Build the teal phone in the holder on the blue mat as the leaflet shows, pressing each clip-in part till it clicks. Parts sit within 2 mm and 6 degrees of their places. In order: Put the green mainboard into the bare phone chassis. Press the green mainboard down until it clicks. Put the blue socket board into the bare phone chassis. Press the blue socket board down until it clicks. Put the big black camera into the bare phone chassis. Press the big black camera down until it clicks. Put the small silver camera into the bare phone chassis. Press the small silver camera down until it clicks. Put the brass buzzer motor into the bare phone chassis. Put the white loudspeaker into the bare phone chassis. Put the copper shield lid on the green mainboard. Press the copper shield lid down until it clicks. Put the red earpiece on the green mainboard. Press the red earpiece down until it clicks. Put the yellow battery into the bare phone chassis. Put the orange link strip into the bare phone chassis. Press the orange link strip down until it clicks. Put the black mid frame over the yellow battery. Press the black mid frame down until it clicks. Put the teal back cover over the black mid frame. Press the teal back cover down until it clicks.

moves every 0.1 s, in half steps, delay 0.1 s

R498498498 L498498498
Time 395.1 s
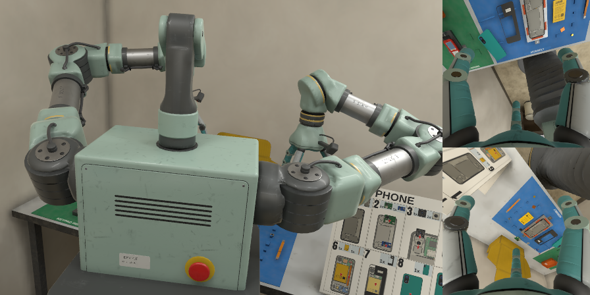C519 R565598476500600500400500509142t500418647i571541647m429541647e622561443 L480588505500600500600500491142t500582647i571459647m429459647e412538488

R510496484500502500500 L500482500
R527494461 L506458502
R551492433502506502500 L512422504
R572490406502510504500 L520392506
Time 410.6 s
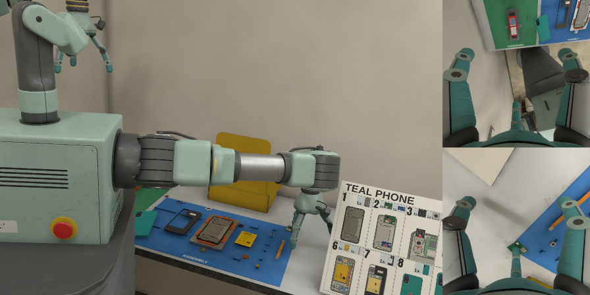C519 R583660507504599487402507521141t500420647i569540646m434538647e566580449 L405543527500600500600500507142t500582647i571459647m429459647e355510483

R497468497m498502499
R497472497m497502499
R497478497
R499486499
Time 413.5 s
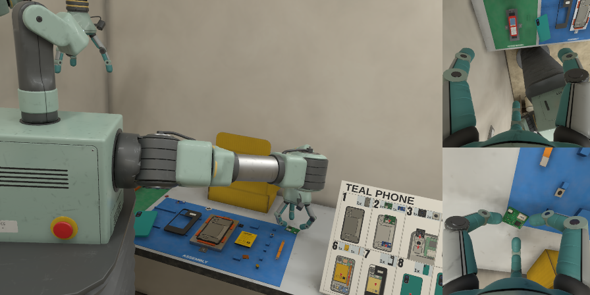C519 R576662527500600500418500557050t500466636i528516634m472517633e562585459 L404543527500600500600500507142t500582647i571459647m429459647e355509483

hold
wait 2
R497502497
R497506497
R497512497
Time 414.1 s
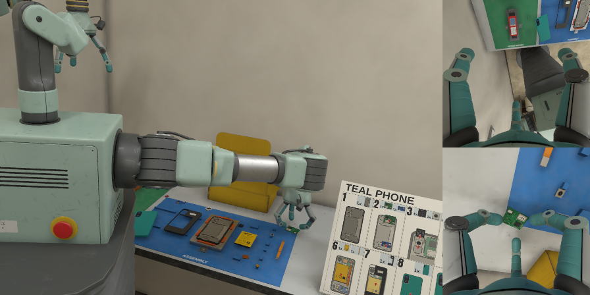C519 R576663526500600500418500557050t500467634i528517634m471517633e562586459 L404543527500600500600500507142t500582647i571459647m429459647e355509483

R499516496
R499518496
R499516496
R499512499
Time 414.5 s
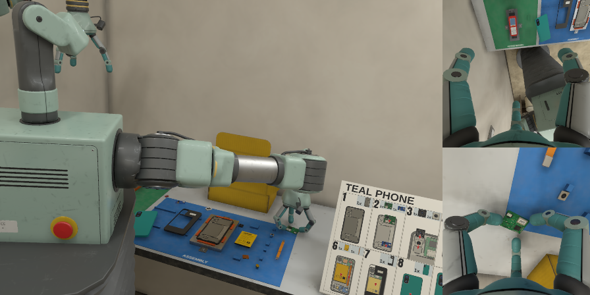C519 R576666526500600500418500557050t500467634i528517634m471517633e561587459 L404543527500600500600500507142t500582647i571459647m429459647e355510483

R499506499
R499502499
R497500497
hold
hold
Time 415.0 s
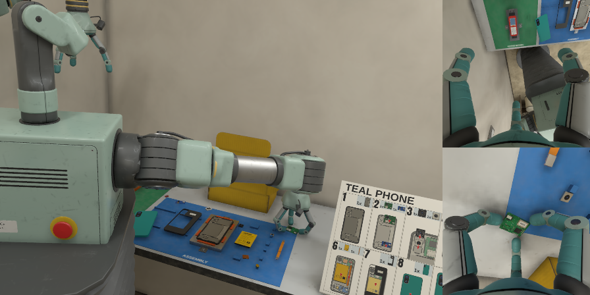C519 R576667526500600500418500557050t500467634i528516633m471517633e561588460 L404543527500600500600500507142t500582647i571459647m429459647e355509483

hold
Rt500505499i496497500m505497499
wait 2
Ri495497500m505497500
Rt500496501
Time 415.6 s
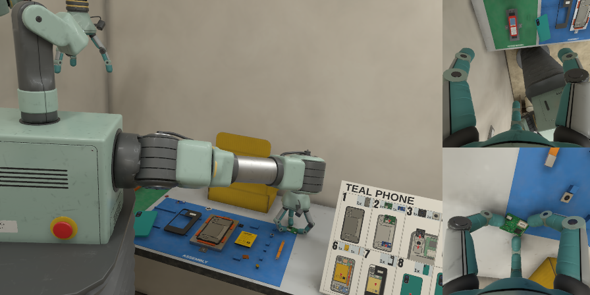C519 R576667526500600500418500557041t500471633i524514633m476514633e561588460 L404543527500600500600500507142t500582647i571459647m429459647e355510483

Rt500497500i499499499m501499499
Rt500500499i497499498m503499498
Rt500502499i496499498m504499497
Rt500503498i495498498m505498498
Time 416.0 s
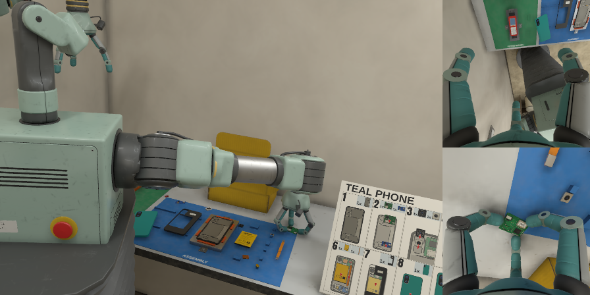C519 R576667526500600500418500557040t500469633i523513632m477513633e561588460 L404543527500600500600500507142t500582647i571459647m429459647e355510483

hold
hold
Rt500501500i496499499m504499499
hold
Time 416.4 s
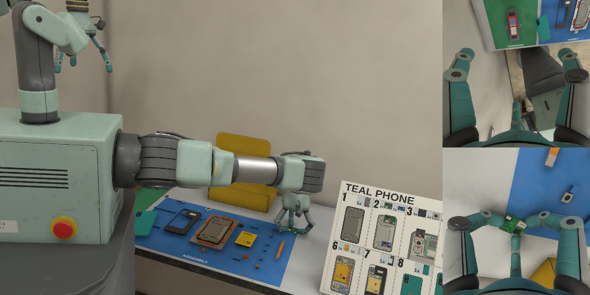C519 R576667526500600500418500557039t500470632i523513632m477512632e561588460 L404543527500600500600500507142t500582647i571459647m429459647e355509483

Rm504499498
Ri496498498m505499498
Rt500503499i494497498m507498498
hold
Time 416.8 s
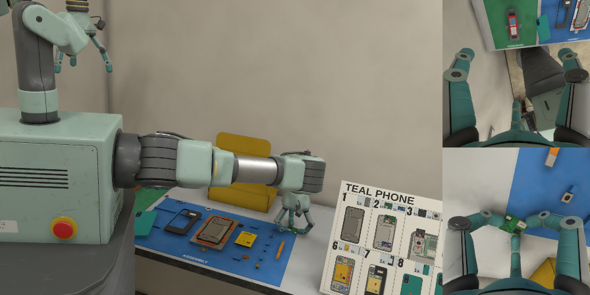C519 R576667526500600500418500557039t500470633i523512632m477512633e561588460 L404543527500600500600500507142t500582647i571459647m429459647e355509483

hold
R499494499
R499488499
R499480499
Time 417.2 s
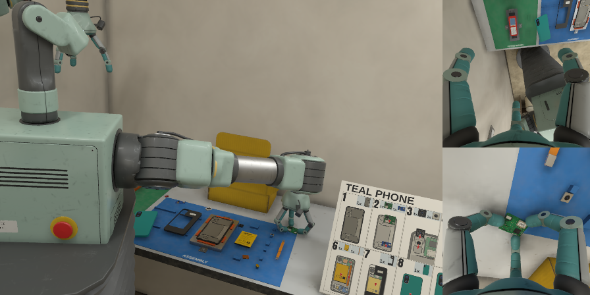C519 R576667526500600500418500557039t500470633i523512633m477512633e561587460 L404543527500600500600500507142t500582647i571459647m429459647e355510483

R497470497
R493464496
R487460496500498500500
R475460497500496500500
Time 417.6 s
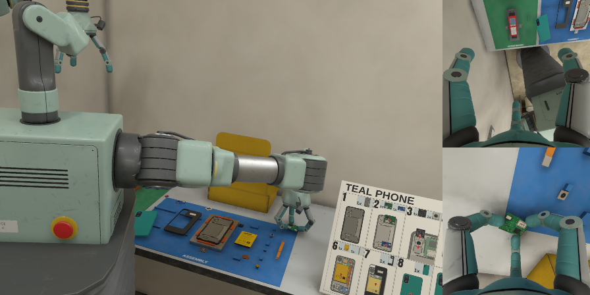C519 R575663526500600500418500557039t500470633i523512633m477512633e562586458 L404543527500600500600500507142t500582647i571459647m429459647e355509483

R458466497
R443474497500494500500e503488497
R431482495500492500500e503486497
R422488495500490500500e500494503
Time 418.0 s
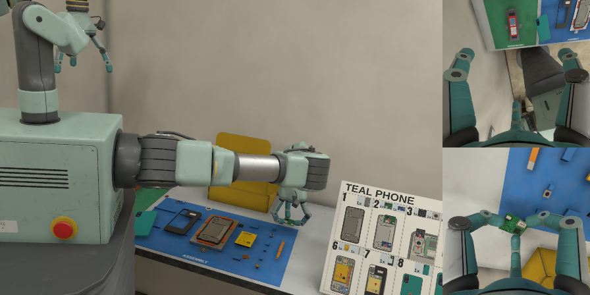C519 R568658526500600500416500554039t500470633i523512633m477512633e563583457 L404543527500600500600500507142t500582647i571459647m429459647e355509483

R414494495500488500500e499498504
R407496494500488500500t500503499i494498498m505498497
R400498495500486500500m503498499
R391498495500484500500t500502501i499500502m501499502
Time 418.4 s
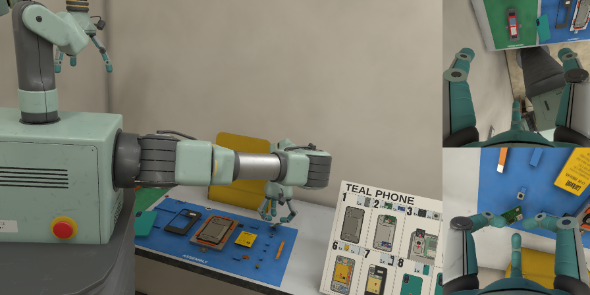C519 R556658526500600500413500550027t500474631i517509630m483510630e563583457 L404543527500600500600500507142t500582647i571459647m429459647e355509483

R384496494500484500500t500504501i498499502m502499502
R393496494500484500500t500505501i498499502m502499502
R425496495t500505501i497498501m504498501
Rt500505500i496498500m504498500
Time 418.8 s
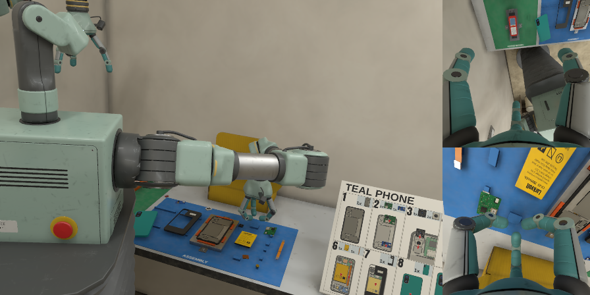C519 R540658525501600500409501542021t500479632i515509632m485508633e561584460 L404543527500600500600500507142t500582647i571459647m429459647e355509483

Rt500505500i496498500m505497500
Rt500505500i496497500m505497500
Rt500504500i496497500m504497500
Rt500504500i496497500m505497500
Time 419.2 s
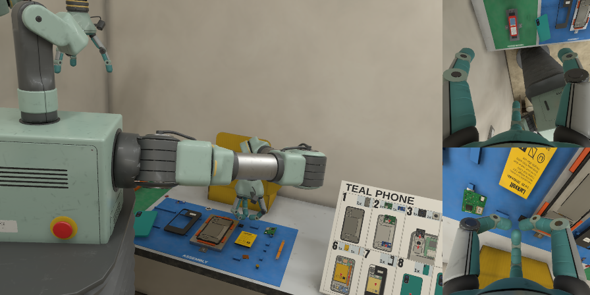C519 R537658525500600500409500541008t500485633i510505633m491505633e561584460 L405543527500600500600500507142t500582647i571459647m429459647e355509483

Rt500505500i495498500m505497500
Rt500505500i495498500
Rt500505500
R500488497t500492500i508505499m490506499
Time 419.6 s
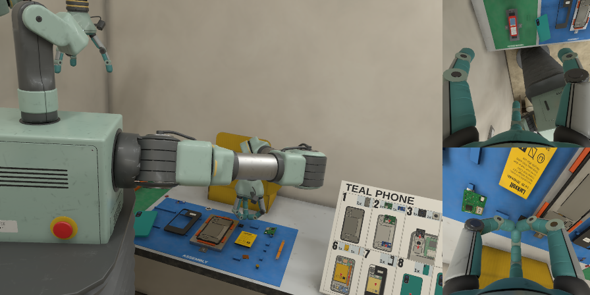C519 R537658525500600500409500541000t500490633i507504634m494503634e561584460 L404543527500600500600500507142t500582647i571459647m429459647e355509483

R503476494t500483501i516510498m483510498
R511466486496500499500t500477502i523513502m477514502
R524464473493500499500t500480508i525514513m475515513
R540468461487500498500t500475512i524514513m476514513
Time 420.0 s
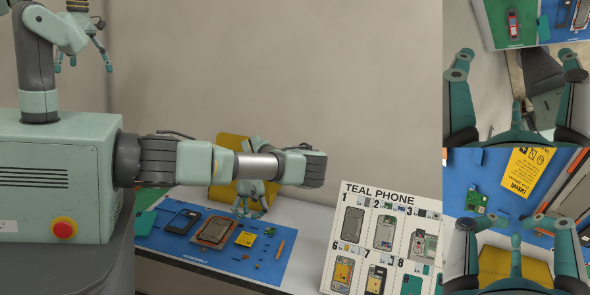C519 R538655524501600499409501541040t500471635i524514634m476513635e562583459 L404543527500600500600500507142t500582647i571459647m429459647e355509483

R553478448482500498500t500481510i517510509m483510509
R561486442479500498500
R561494440476500498500
R558500442479500498500
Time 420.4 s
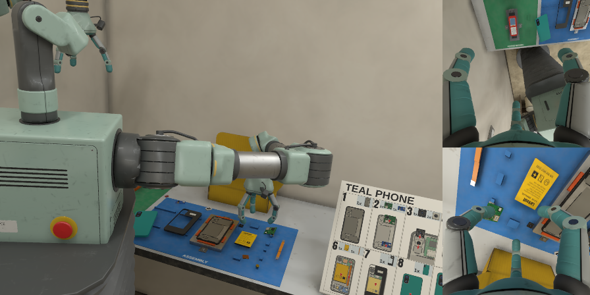C519 R547652515501599488409506540085t500450647i544525646m456525647e564580455 L404543527500600500600500507142t500582647i571459647m429459647e355509483

R551506449482500498500t500498500
R540514461487500498500
R526520472
R513522485496500499500
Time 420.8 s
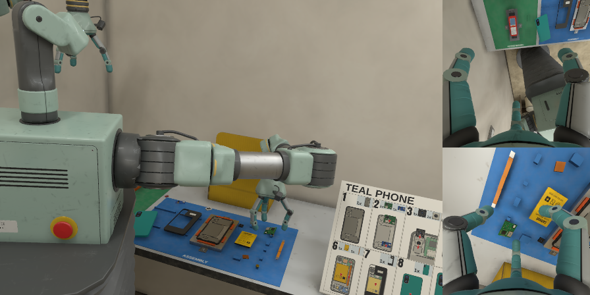C519 R554654509502598480409510540087t500448647i544525646m456526647e565580452 L404543527500600500600500507142t500582647i571459647m429459647e355509483

hold
R500508497
hold
R497500497
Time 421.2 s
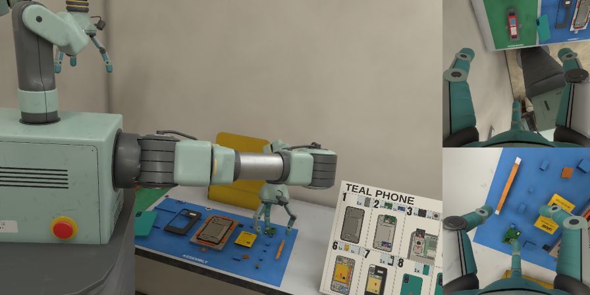C519 R555656508502598479409510540087t500448647i544525646m456526647e565580452 L404543527500600500600500507142t500582647i571459647m429459647e355510483

hold
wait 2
R497504497
R497512497
R497516497
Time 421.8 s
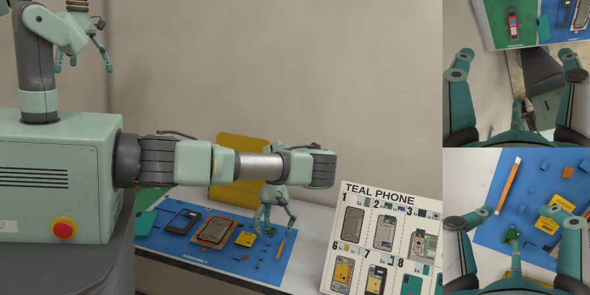C519 R555657508502598479409510539087t500448647i544525646m456526647e564581452 L404543527500600500600500507142t500582647i571459647m429459647e355509483

R499516499
R500514497
R499512499
R497508500
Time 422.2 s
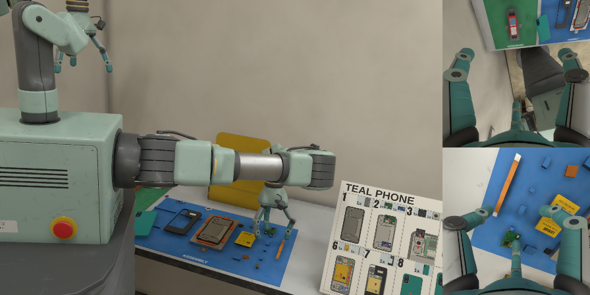C519 R555660508502598480409510540087t500448647i544525646m456525646e564582453 L404543527500600500600500507142t500582647i571459647m429459647e355509483

R494508503
R491508506m498502501
R491506508m497503501
R490506510
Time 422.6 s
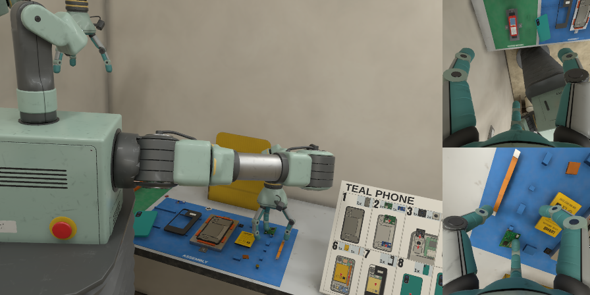C519 R554660509502598481409510540084t500448647i544525646m458522646e564582454 L404543527500600500600500507142t500582647i571459647m429459647e355510483

R490504510m494505501
R490502510m493506502
R490502510m492506502
R494502514m490507501
